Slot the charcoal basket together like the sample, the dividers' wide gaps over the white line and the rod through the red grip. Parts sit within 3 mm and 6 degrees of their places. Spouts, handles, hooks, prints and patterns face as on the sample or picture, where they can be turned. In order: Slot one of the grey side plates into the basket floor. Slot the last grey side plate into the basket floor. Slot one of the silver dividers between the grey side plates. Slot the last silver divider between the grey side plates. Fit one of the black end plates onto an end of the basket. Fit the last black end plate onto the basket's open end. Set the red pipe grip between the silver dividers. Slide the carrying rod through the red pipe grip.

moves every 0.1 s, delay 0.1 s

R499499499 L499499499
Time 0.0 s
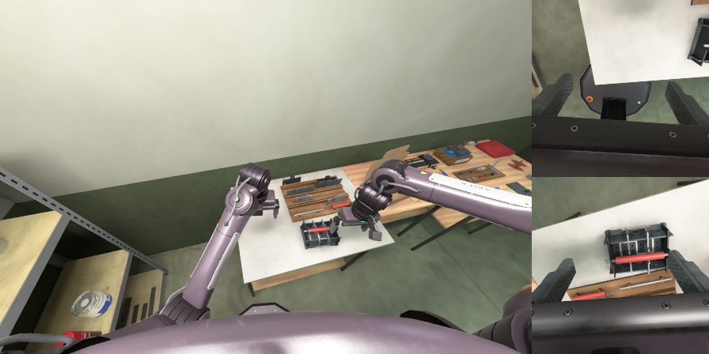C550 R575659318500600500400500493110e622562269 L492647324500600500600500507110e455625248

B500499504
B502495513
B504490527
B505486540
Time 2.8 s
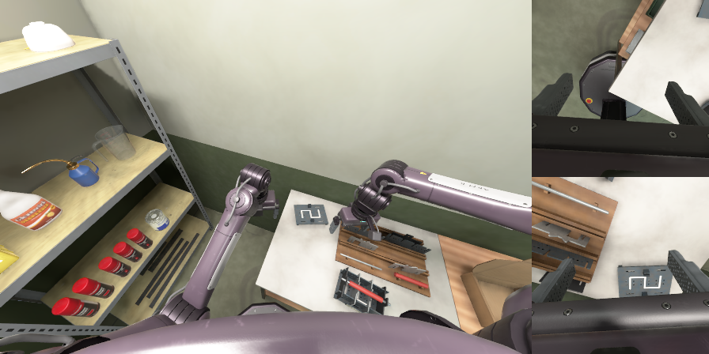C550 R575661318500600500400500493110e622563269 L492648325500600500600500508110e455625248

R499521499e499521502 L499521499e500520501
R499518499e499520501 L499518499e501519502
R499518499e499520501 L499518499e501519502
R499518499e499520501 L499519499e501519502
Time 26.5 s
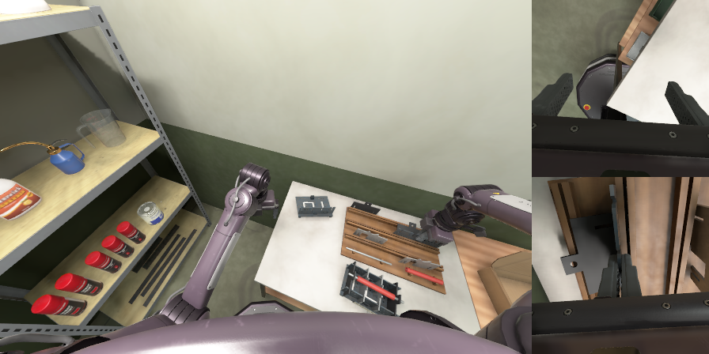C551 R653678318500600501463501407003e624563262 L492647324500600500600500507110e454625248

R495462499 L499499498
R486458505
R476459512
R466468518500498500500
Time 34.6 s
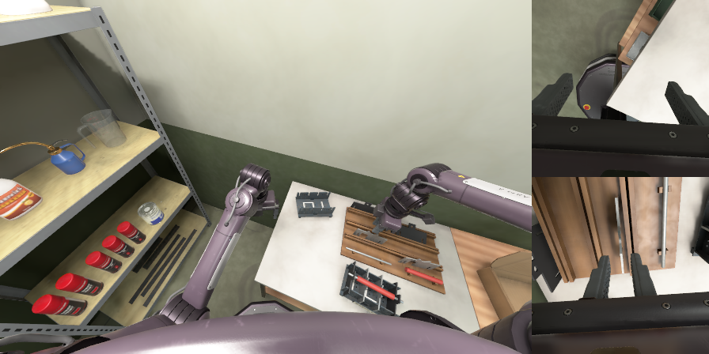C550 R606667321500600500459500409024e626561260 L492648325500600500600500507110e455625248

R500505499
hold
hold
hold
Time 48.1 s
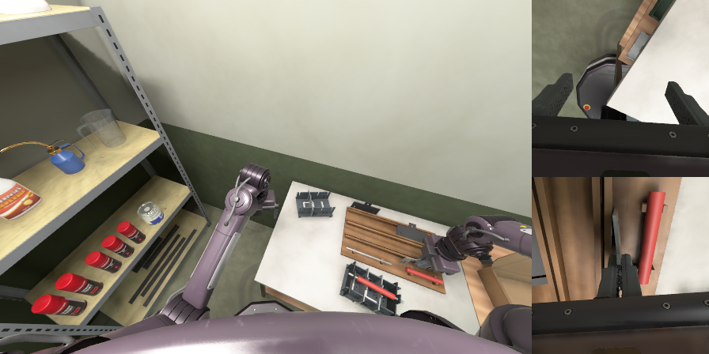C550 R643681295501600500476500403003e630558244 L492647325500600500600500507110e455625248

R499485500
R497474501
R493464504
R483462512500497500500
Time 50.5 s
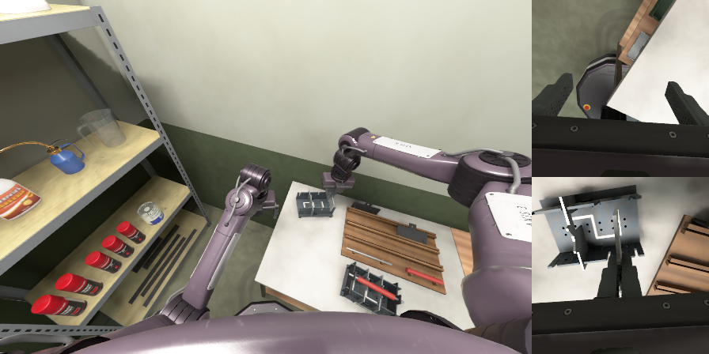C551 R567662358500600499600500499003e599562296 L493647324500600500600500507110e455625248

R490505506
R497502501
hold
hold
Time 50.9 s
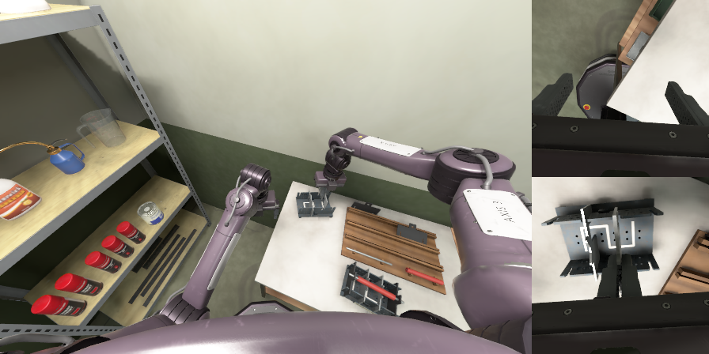C551 R563664361500600500600500502003e592564300 L493647324500600500600500507110e455625248

hold
R499503499
R500508499
R500513498
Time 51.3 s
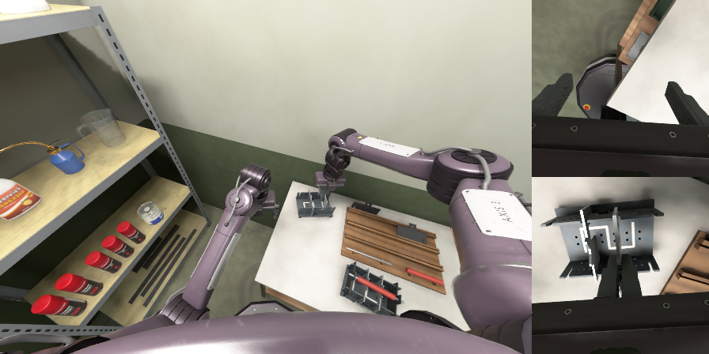C551 R563666361500600500600500502003e591565300 L493647324500600500600500507110e455625248

R499515498
R499515499
R499513499
R500511498
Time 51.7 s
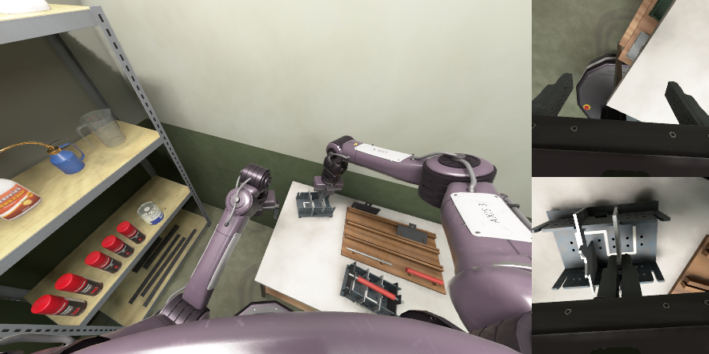C551 R563673361500600500600500502003e589569301 L493647324500600500600500507110e455625248

R499510499
R499510498
R499509498
R499507499500500500500
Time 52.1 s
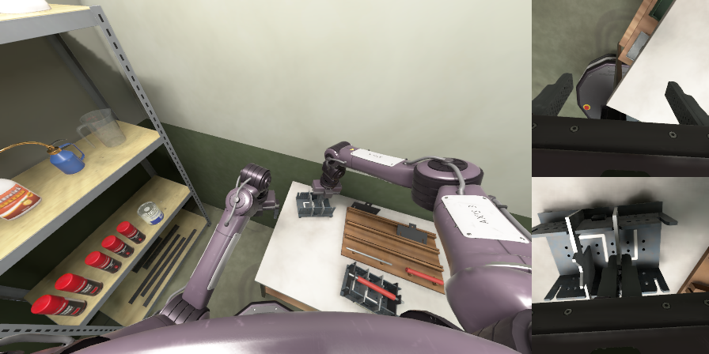C551 R563678361500600500600500502003e587572301 L493647324500600500600500507110e455625248

R499505499
R500502499
hold
hold
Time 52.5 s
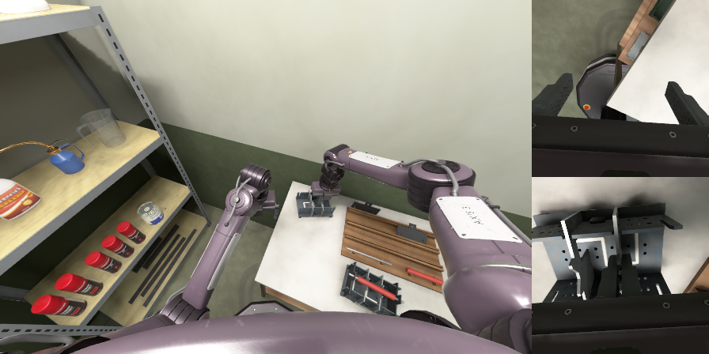C551 R563680361500600500600500502003e586573301 L493647324500600500600500507110e455625248

R499499498500500500516
hold
hold
hold
hold
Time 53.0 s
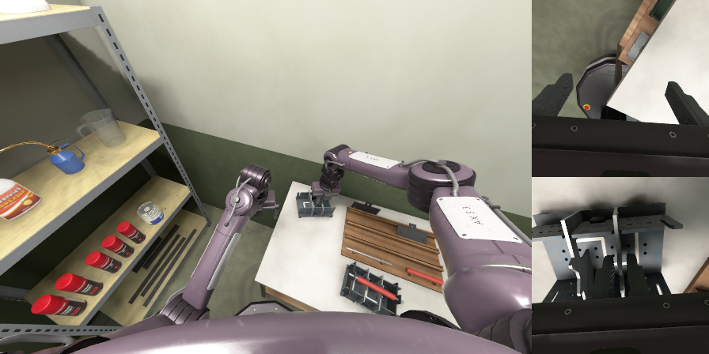C551 R563680361500600500600500502019e586573301 L493647324500600500600500507110e455625248

hold
hold
hold
R500493499500500500524
R500486498
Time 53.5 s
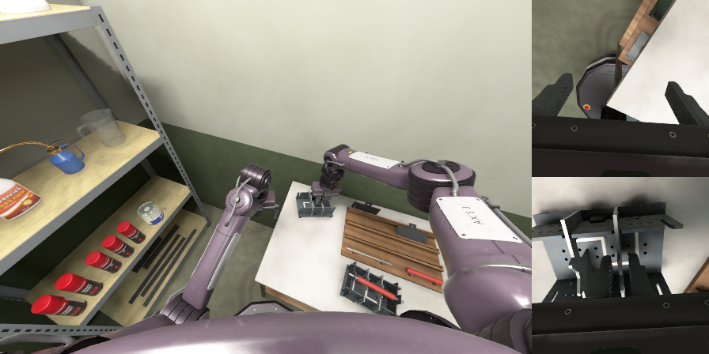C551 R563680361500600500600500502019e586572301 L493647324500600500600500507110e455625248

R503475496
R509467493500501500500
R521465486500506500500
R530470479500512500500
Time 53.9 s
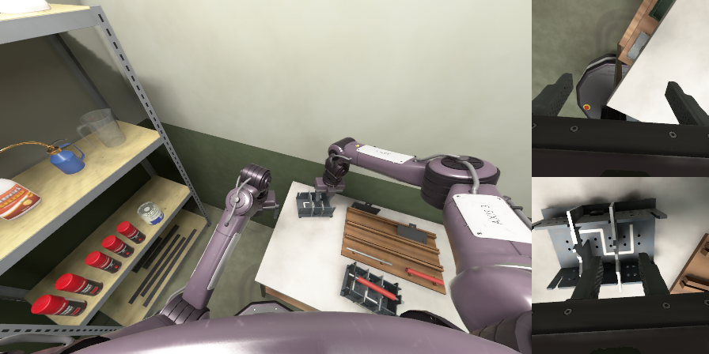C551 R566669359500600500600500500043e596566297 L493647324500600500600500507110e455625248

R534480476500519500500
R535488477500525500500
R536495476499527500500e524496477
R536498477499527500500e521496477
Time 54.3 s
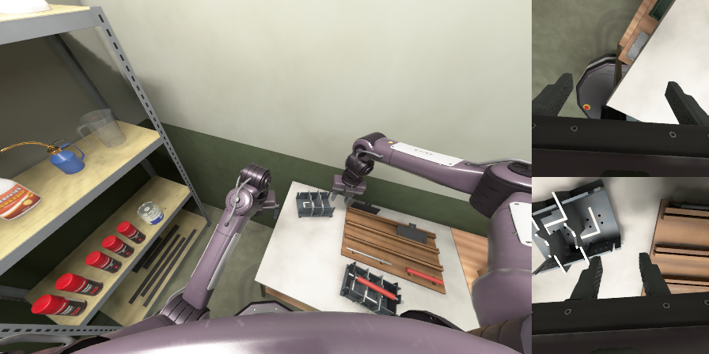C550 R581661350500600500595500469043e610562286 L492647324500600500600500507110e455625248

R536499478500528500500
R537499479500528500500
R539499481500527500500
R540499483500527500500
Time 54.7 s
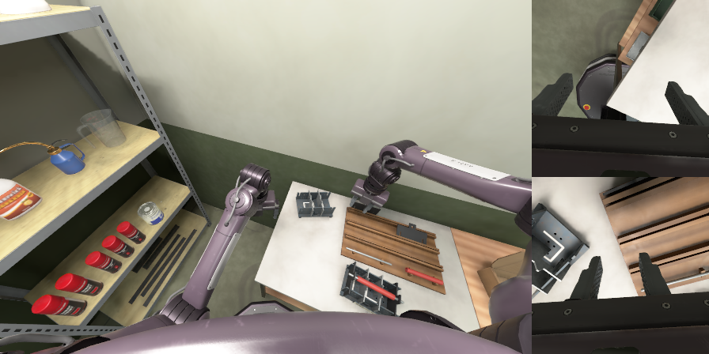C550 R598661341500600500574500432043e619562275 L492648324500600500600500507110e455625248

R540499486500527499500
R540498488500527499500
R541498489500528500500
R542499491500528500500
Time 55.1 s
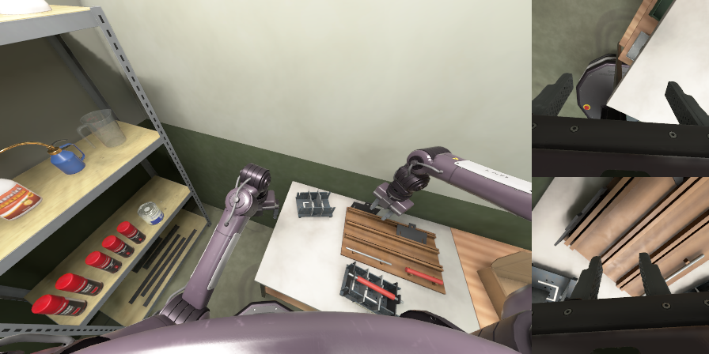C550 R616661335500600500540500408043e623561267 L492648324500600500600500507110e455625248

R542499493500527500500
R541499495500527500500
R542501496500527500500
R541505496500527500500
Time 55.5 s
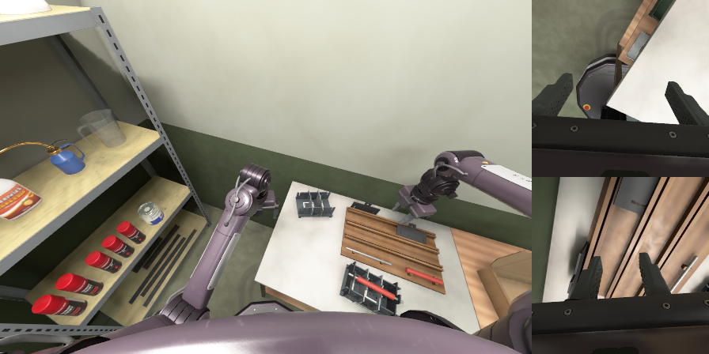C550 R635661333500600500498500400043e623562267 L492648324500600500600500507110e455625248

R541511496500525499500
R539519496500521499500
R530527497500512499500
R520530497500505499500e473526532
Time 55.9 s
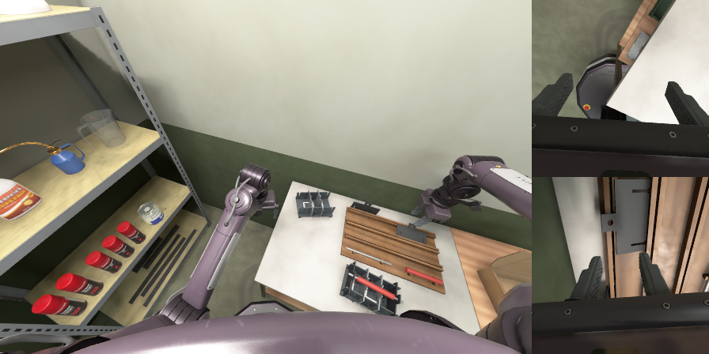C550 R651667332500600500466500406043e620567272 L492648324500600500600500507110e455625248

R510523498
R503512499
R499504498
hold
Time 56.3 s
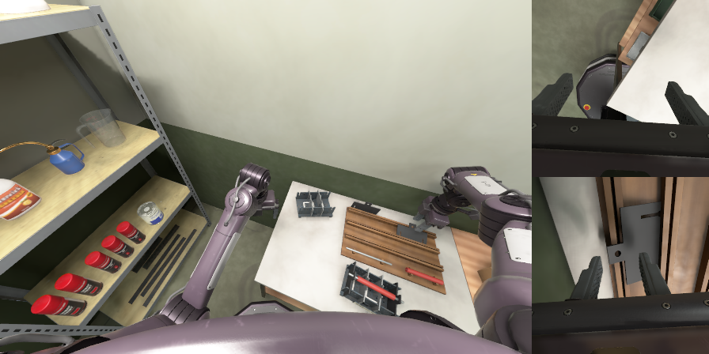C551 R658677332500600499462499407043e610576282 L492647324500600500600500507110e455625248

hold
hold
hold
hold
R497498497
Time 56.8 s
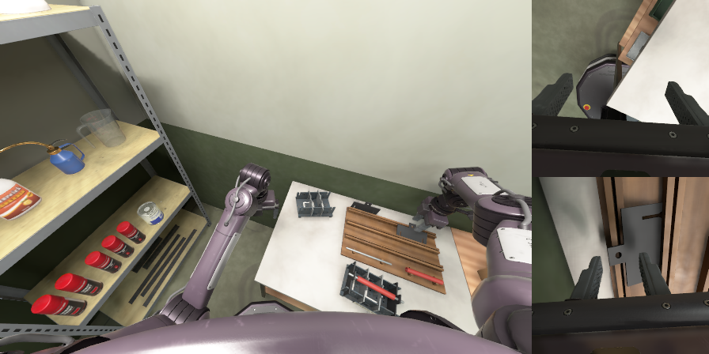C550 R658678332500600499462500407043e610576282 L492647324500600500600500507110e455625248

R496498496
hold
hold
hold
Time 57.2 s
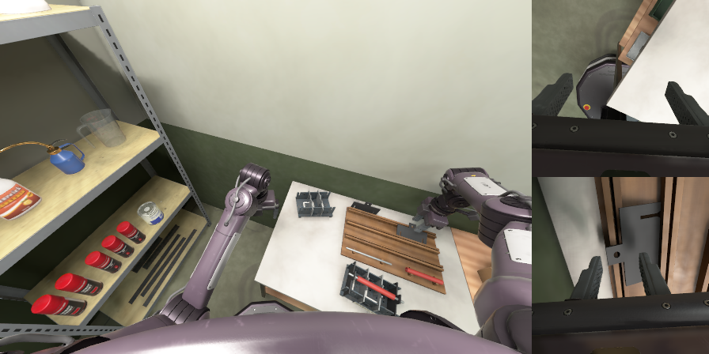C550 R657678332500600500462500407043e611575281 L492647324500600500600500507110e455625248

R497501498501499500500
R497505498
R498509497
R498511498
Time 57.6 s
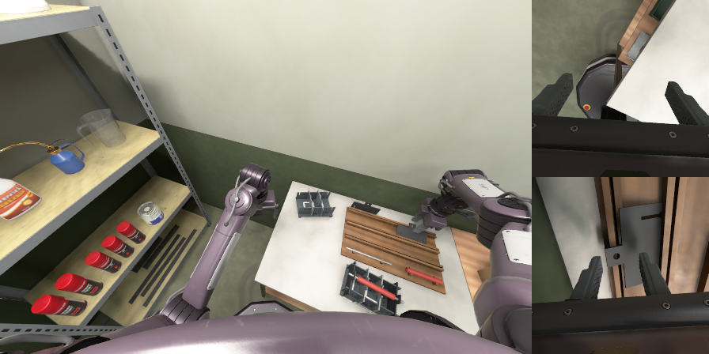C550 R657680332500600500463500407043e609577282 L492647324500600500600500507110e455625248

R498509498
R498504498500500500500
R498501497
hold
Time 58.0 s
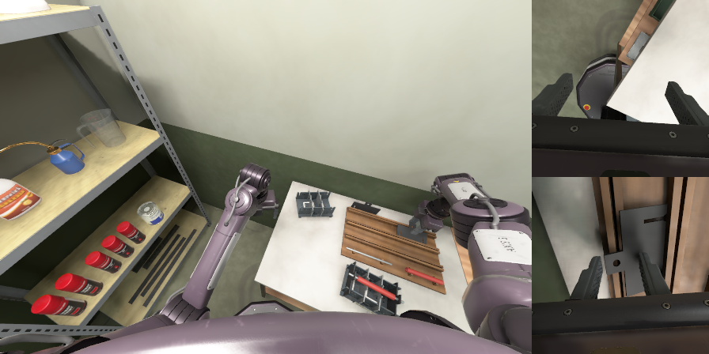C550 R657684332500600500463500407043e605582284 L492647324500600500600500507110e455625248

R496498495
R496498493
hold
R497497496
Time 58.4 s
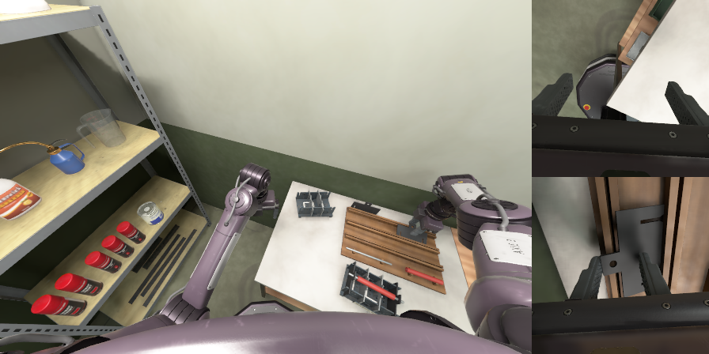C550 R657684331500600500463500407043e607581283 L492647324500600500600500507110e455625248

R496496496
R496495495
R496493494
R496490493
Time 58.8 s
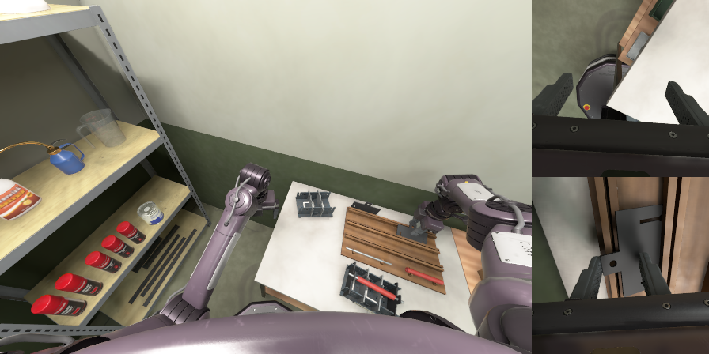C551 R657683330500600500463500407044e610578280 L492647324500600500600500507110e455625248

R495487491
R495485490
R494485488
R494486488
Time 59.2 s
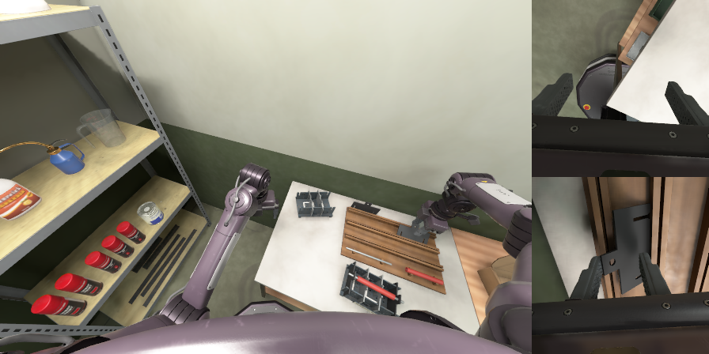C550 R656678328500600500463500407043e617573274 L492647324500600500600500507110e455625248

R494488488
R494490488
R494493488
R495496489
